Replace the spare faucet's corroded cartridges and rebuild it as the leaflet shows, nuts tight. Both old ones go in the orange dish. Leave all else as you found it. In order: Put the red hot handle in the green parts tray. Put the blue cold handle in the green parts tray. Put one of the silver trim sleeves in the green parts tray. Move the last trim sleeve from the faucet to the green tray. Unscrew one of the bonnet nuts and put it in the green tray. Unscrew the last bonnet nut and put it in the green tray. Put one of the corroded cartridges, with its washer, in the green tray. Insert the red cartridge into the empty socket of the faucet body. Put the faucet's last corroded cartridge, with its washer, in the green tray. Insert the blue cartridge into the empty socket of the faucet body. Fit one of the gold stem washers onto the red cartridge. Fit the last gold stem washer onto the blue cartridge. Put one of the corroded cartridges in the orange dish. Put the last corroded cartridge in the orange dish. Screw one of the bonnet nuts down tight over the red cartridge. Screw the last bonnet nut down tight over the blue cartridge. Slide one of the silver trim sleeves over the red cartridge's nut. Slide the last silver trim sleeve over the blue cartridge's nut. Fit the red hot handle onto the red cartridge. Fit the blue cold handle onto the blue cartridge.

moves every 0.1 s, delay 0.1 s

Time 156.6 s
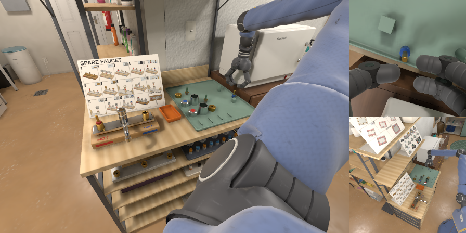C537 R596610471500600500438500578017t500479659i515519660m485519660e618492365 E444537

R502502498
hold
hold
hold
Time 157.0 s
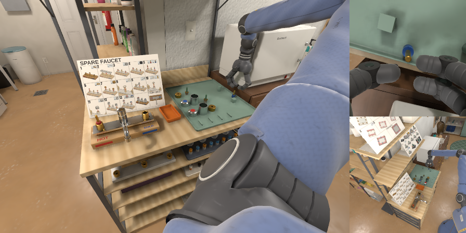C537 R597612470500600500441500581017t500479659i515519660m485519660e620494365 E444537

hold
R500508499
R500517499500501500500
R500520499
R500517499
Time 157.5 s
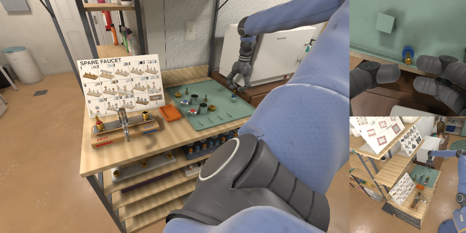C537 R597616470500600500442500581017t500479659i515519660m485519660e620496366 E444537

R500509499
hold
hold
R500498498
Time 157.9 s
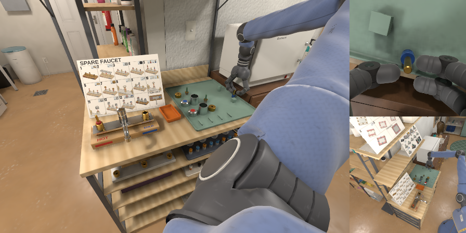C537 R597621470500600500442500581017t500479659i515519660m485519660e621499367 E444537

Rt500505500i500496500m500496500
Ri500495500m500495500
Rt500505500i500495500m500495500
Rt500504500i500495500m500495500
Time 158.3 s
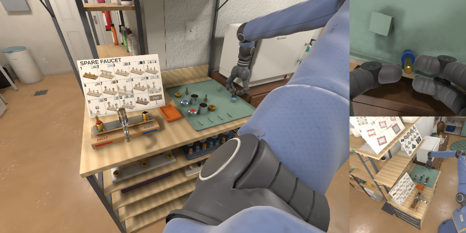C537 R597621470500600500442500581011t500483659i515517660m485516660e621499367 E444537

Rt500503500i500495500m500495500
Rt500503500i500495500m500495500
Rt500504500i500495500m500495500
Rt500500499i500499499m500500499
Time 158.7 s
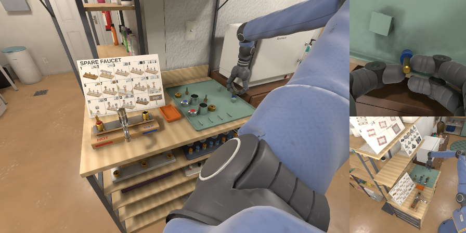C537 R597621470500600500442500581002t500486659i515511661m485510660e621498367 E444537

Rt500501498i500498498m500500499
hold
Rt500503499i500497499m500498500
Rt500503499
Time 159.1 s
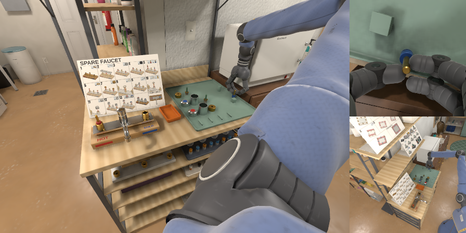C537 R597621470500600500442500581001t500486658i515511660m485509659e621499367 E444537

hold
R499496498500499500500
R499485498500497500500
R497475498500494500500
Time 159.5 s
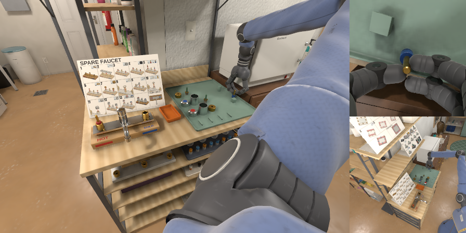C537 R597621470500600500441500581000t500487659i515511661m485507659e621498367 E444537

R487472494501490500500
R475476488500487500500
R466482485500484500500
R462489484500482500500
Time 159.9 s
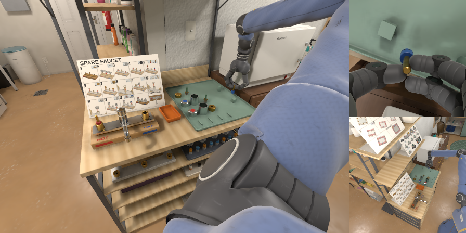C537 R591611468500600500431500572000t500487659i515511661m485507659e619492364 E444537

R462493483500481500500
R464493483499481501500
R465493484499481501500
R467494485500481501500
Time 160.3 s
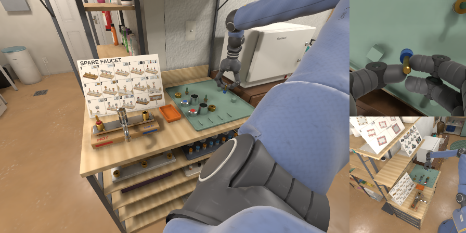C537 R575608461501600500414500550000t500487659i515511661m485507659e617487363 E444537

R468494484500481500500
R469493484500481500500
R470494485500481501500
R471494485500481501500e491494504
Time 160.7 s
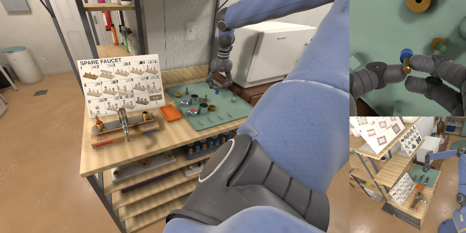C537 R561606455501600500403501524000t500487659i515511661m485507659e614484363 E444537

R471494485499481501500
R471494484499481500500i500496498
R472495485500481501500
R473494485500481501500
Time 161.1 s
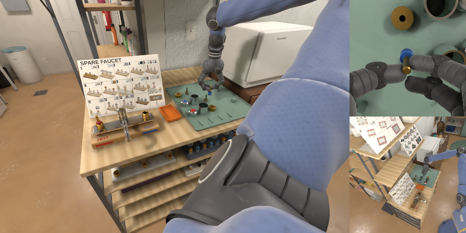C537 R550604450500600500400500499000t500487659i515511661m485507659e610480364 E444537

R473494484500481501500
R473494485500481500500
R473494485500482500500
R473495484500482501500
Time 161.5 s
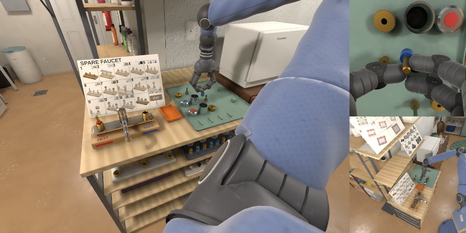C537 R537602443500600500406501467000t500487659i515511660m485507659e607478365 E444537

R474494484500481501500
R475494484500481500500
R474494485500481500500
R474495484499481501500e487494505
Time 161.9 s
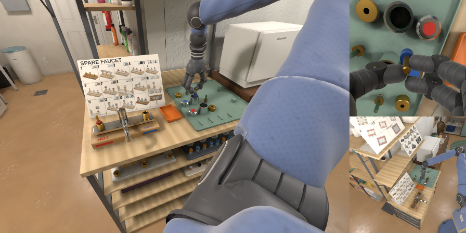C537 R525601437500600501419501442000t500487659i515511660m485507659e602475367 E444537

R474494484499481501500e487494505
R474494483500481500500
R473494483500481500500
R473494483500482501500
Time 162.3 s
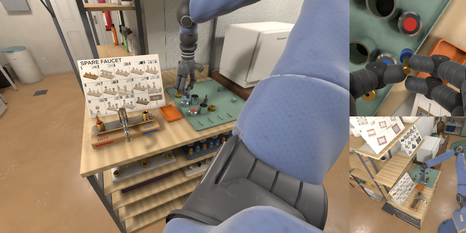C537 R515599431500600500436500423000t500487659i515511660m485507659e596471368 E444537

R473494482500482501500
R473494482500481501500
R472494481500481500500
R471494481500481501500
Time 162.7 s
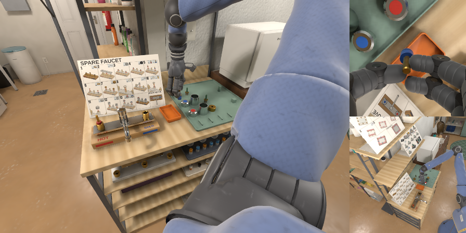C537 R502597423500600500463501407000t500487659i515511660m485507659e590468370 E444537

R471494480499481501500e482493504
R471494479499481500500
R470493479500481500500
R469494478500481501500
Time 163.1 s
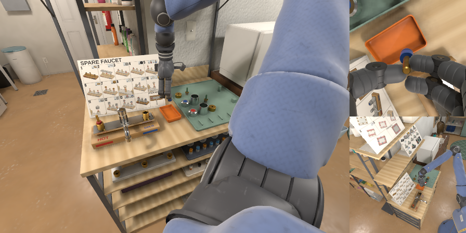C537 R490595415501600500491500400000t500487659i515511660m485507659e581463371 E444537

R467493476500481501500
R466493475499482501500e481502511
R464495473499482501500e483509517
R465500474500483501500e479506514
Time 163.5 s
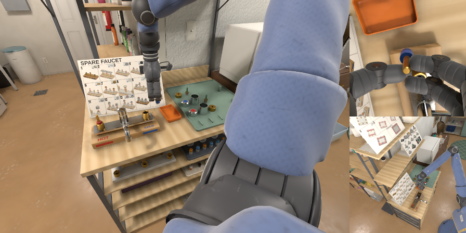C537 R477593407501600501516500401000t500487659i515511660m485507659e571460372 E444537

R475507481500487501500
R485511488499492501500
R495508494499496501500
hold
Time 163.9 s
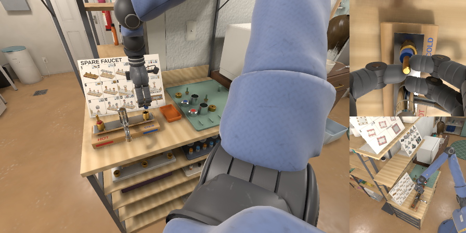C537 R464596398501600500538500407000t500487659i515511660m485507659e563461377 E444537

hold
hold
hold
R499500498
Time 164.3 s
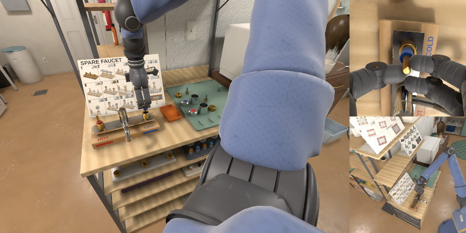C537 R464597397500600499539500408000t500487659i515511660m485507659e563461377 E444537

R499501497
R500502498
R500503498
R500504498
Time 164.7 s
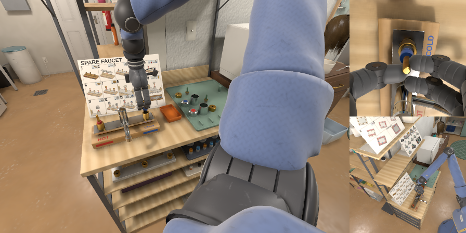C537 R464597397500600499539500408000t500487659i515511660m485507659e562462378 E444537

R500504499
R501504499501500500500
R501503499
R500503498
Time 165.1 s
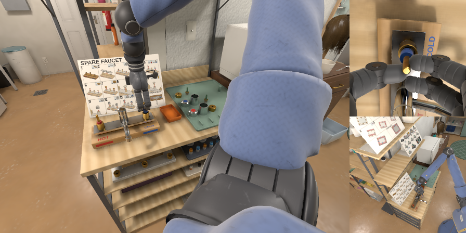C537 R464600397500600499539500408000t500487659i515511660m485507659e561463379 E444537

R500504498
R500504499
R500504499
hold
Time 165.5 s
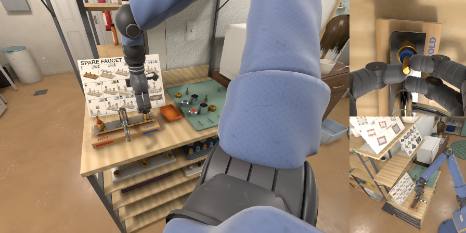C537 R464602397500600500539500408000t500487659i515511660m485507659e561464380 E444537

hold
hold
Rt500501500i500497499
R501498499i500499500
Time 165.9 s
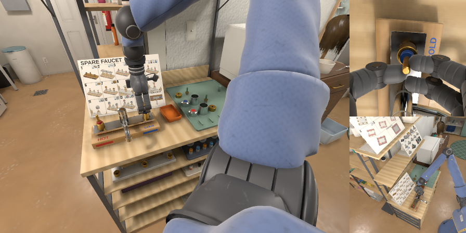C537 R464603397500600500539500408000t500487658i515510660m485507659e560464380 E444537

Rt500499500i500501500m500501500
Rt500498500i500502500m500503500
R500497499t500496500i500503500m500504500
R500494499t500495500i500504500m500505500
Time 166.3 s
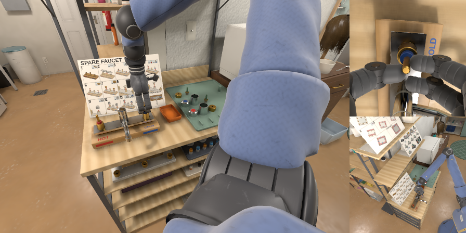C537 R464603397500600500539500408002t500486659i515512660m485509659e561464380 E444537

R500486498t500488500i500512500m500514501
R501479498t500491500
R503473500
R508473504
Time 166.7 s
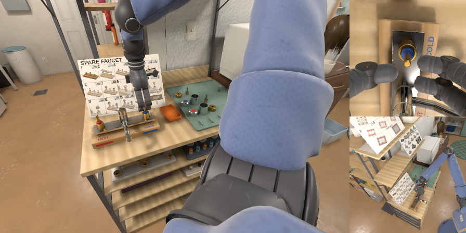C537 R464598397500600500539500408022t500476659i515521660m485520660e562462377 E444537

R520482512m500502500
R531494520
R538502525500501500500
R542506527
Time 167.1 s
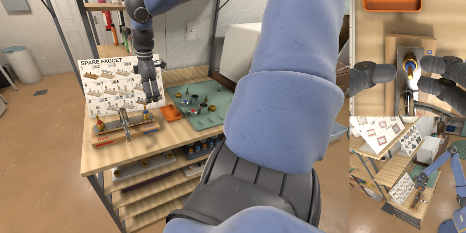C537 R474591404499600500539500408027t500474659i515524660m485524660e572461374 E444537

R543508527
R542508527e523509496
R542507527
R543508527
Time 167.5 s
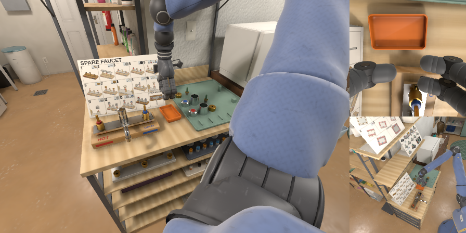C537 R492595416499600499538500408027t500474659i515524660m485524660e585467372 E444537

R543508528
R543508528
R543507527501501499500
R543507527
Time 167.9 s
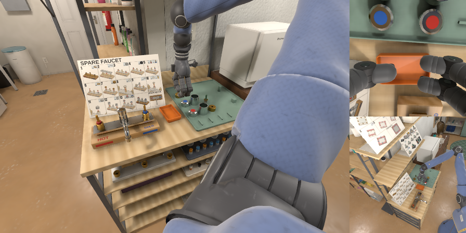C537 R510599429499600499538500408027t500474659i515524660m485524660e594471369 E444537

R543507527e507503497
R543508528
R543507528
R542508527
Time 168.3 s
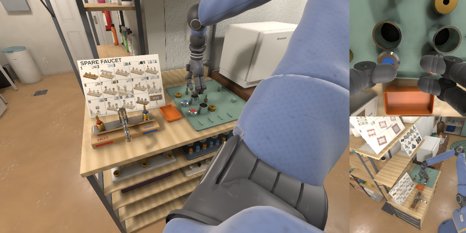C537 R528603441499600499538500407027t500474659i515524660m485524660e599472367 E444537

R541510527501501499500
R539512525
R529516518
R517517510
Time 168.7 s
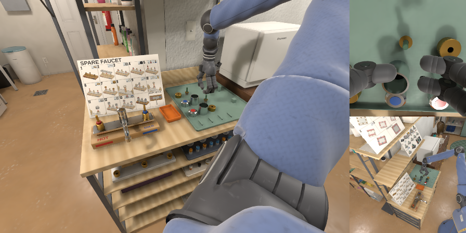C537 R545608453499600499537499407027t500474659i515524660m485524660e602475367 E444537

R507511503
hold
hold
hold
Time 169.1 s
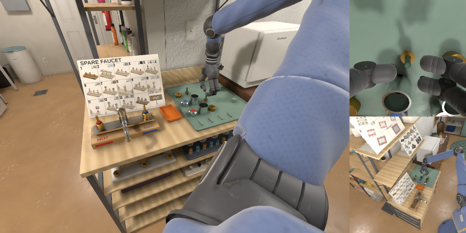C537 R548613454500600500537500407027t500474659i515524660m485524660e602477368 E444537

R500510499
R500522500
R500527500
R499523499
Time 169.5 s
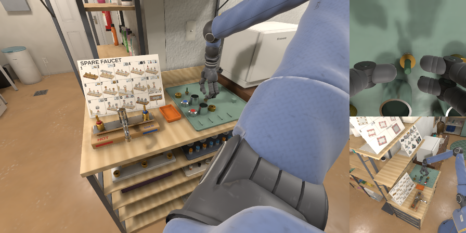C537 R548619455500600500537500407027t500474659i515524660m485524660e603480371 E444537

R499512498
R500503498
hold
hold
